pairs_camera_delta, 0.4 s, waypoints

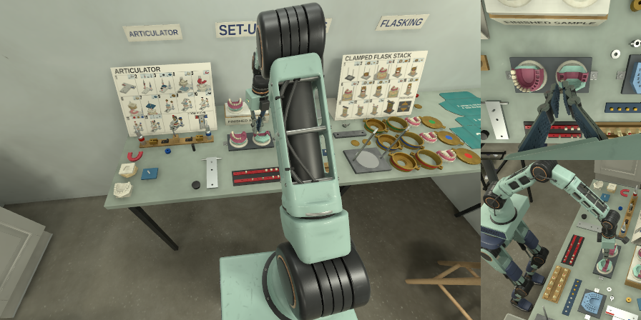R 72 -139 847, -1 62 79, 93 -29 23, 9. Base. Camera 674, 0 -61 -79

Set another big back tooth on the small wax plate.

position x=+0 y=-14 z=+21 rotation rx=+0.4 ry=+6.7 rz=+8.6 grip=-2 | base forward=+0 left=+0 turn_left=+0.0
